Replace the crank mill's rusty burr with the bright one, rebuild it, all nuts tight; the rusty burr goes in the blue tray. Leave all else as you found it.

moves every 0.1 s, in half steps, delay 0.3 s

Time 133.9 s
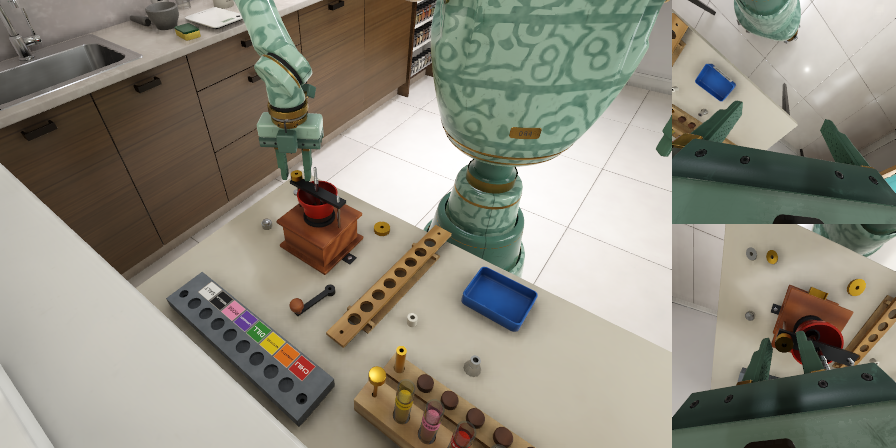C543 R472626411499600501597501477035e455537473 L627591373500600500599500488110e698539386

R502498501500610500500
R502500501500610500500
R500500500500612500500
R500500500498586499465e500502503
R500500500498540499500
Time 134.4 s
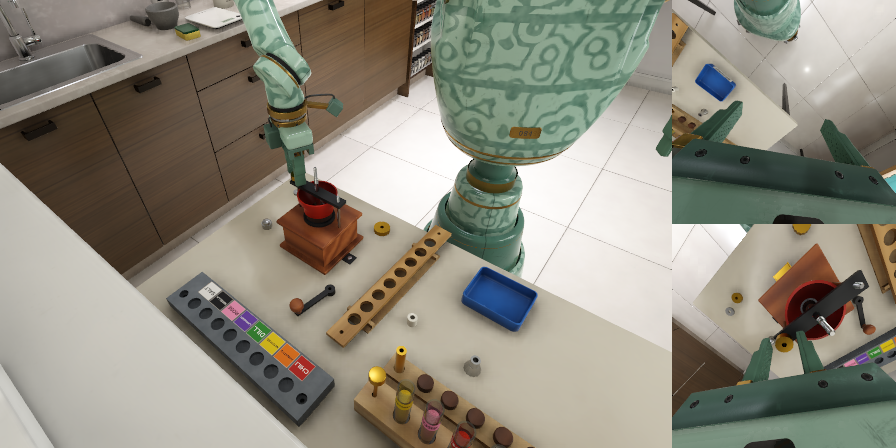C543 R472626411500600501529501404035e455536472 L627591373500600500599500488110e698539386

hold
hold
R502498501500474500500
R502498501500430500500
R502498501500400500500
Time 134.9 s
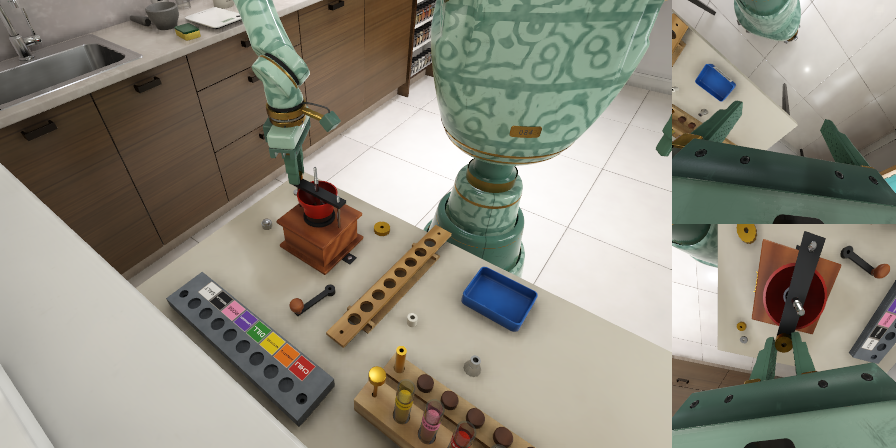C543 R472626411501600501480501402023e455536473 L627591373500600500599500488110e698538386

R502496501500390500500
R500496500500390500500
R500494500500388500500
R499494502499390502500
R499492502499390502500
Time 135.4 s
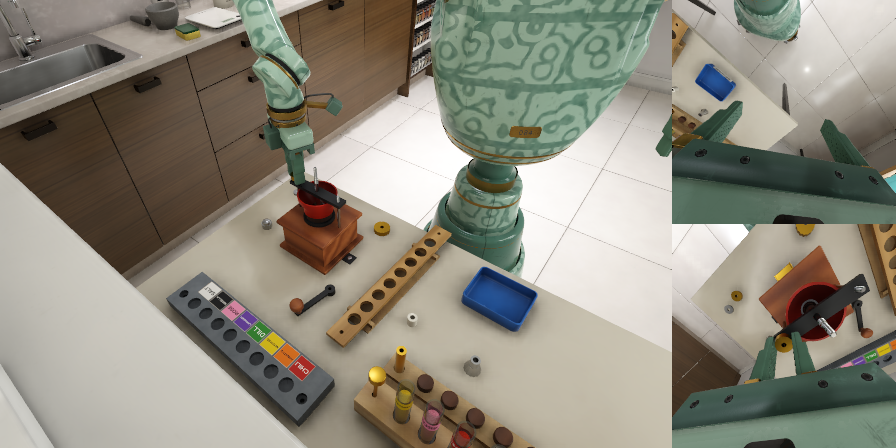C543 R472626411500600501553501415023e455537472 L627591373500600501599500488110e698538386

R499492502500390500500
R500492500500388500500
R500492500499388502500
R500492500499390502500
R499492502500390500500
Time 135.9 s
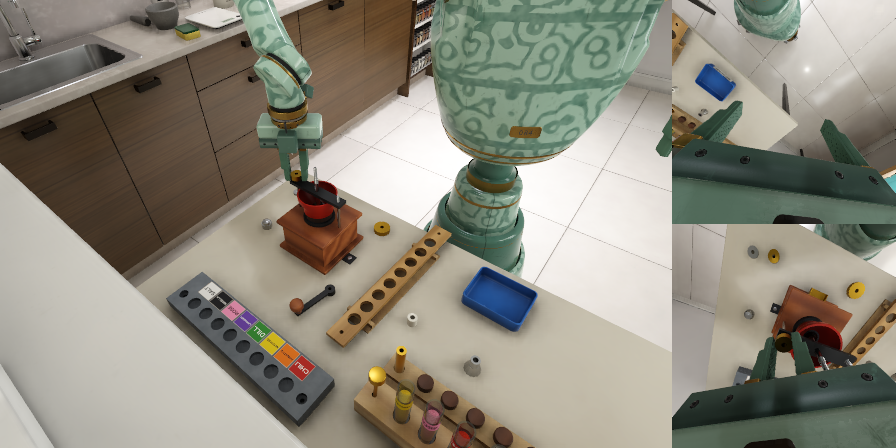C543 R472626411499600501600501503023e455537473 L627591372500600501599500488110e698538386

R499492502500390500500e501500508
R500492500497390500500e501502511
R500492500497388500500e501498508
R500492500499388502500
R500492500499390502500
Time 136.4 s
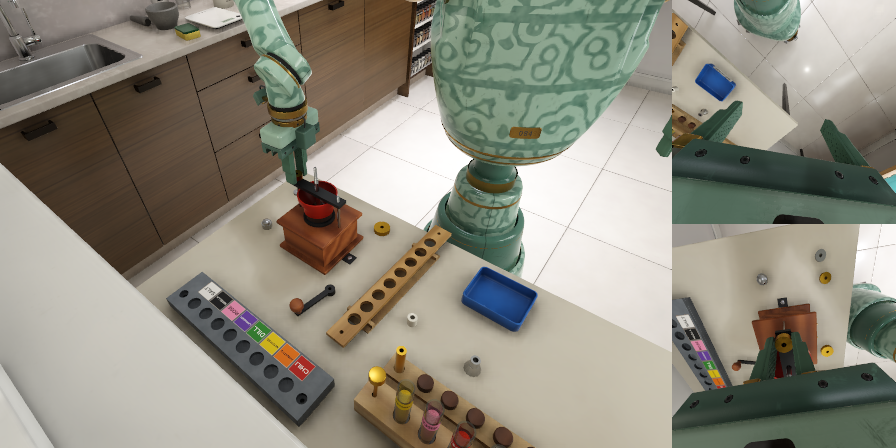C543 R472626411500600500539500592023e455538474 L627591372500600501599500488110e698539386

R500492500499390502500
R500492500497388500500
R500492500497388500500
R500492500499390502500
R502496501500392500500
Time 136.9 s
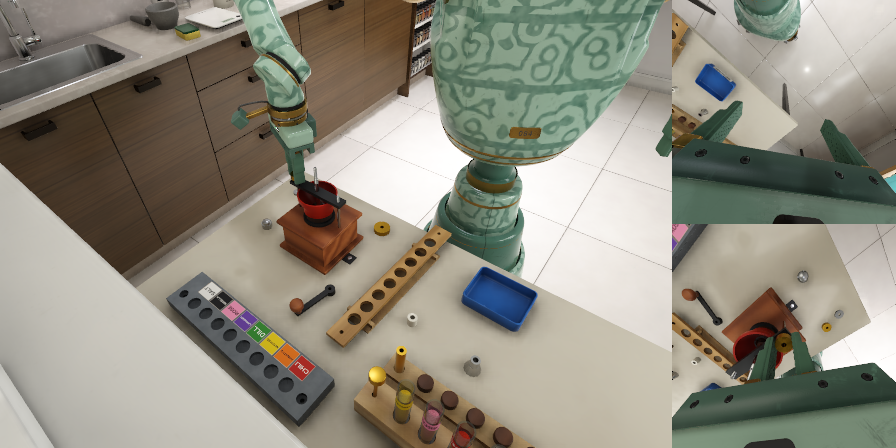C543 R472626411500600499448500585023e455538474 L627591372500600501599500488110e698539386

R502502501500390500500
R500502503500414500500
R500500503500460500500
R502498501
hold
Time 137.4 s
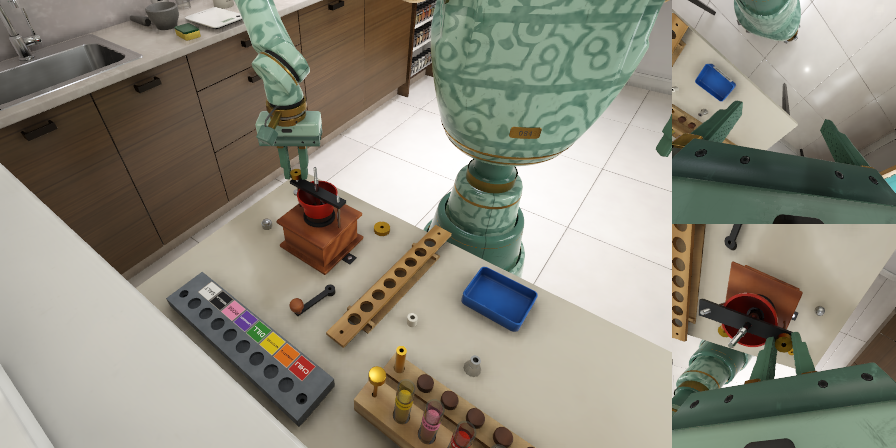C543 R472625411501600499400501495023e455537474 L627591373500600501599500488110e698539386

hold
R500478500
R502456501
R502444501
R504444498500502500500e505486514
R521456483500510500500
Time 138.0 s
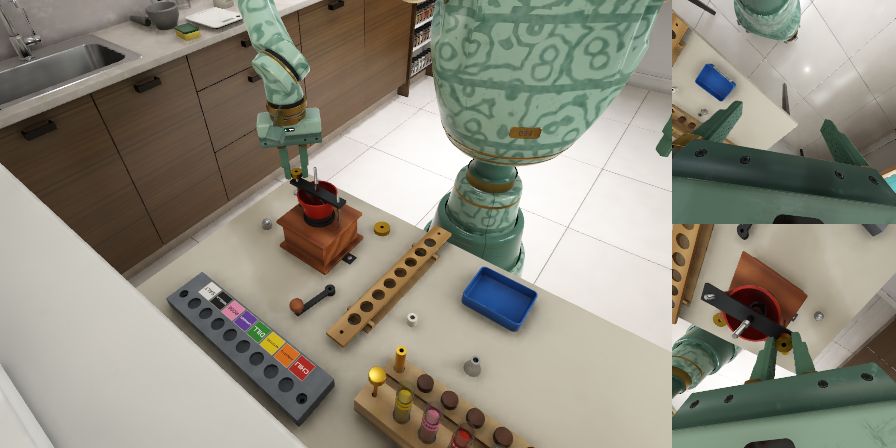C543 R472622411501600500400501491023e455535475 L627591372500600501599500488110e698539386

R542474465501520498500
R564488446501528498500
R577496436500534500500
R582504432500538500500
R582508432500538500500e518608395
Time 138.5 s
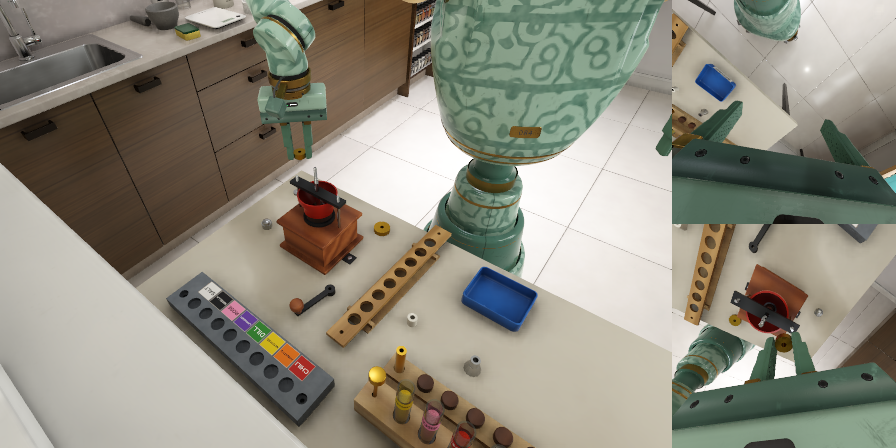C543 R479611405501600500400501501023e454542470 L627591373500600500599500488110e698538386

R584514431500538500500
R582518429500538500500
R581524431500540500500
R580530433500538500500
R578538434498538499500
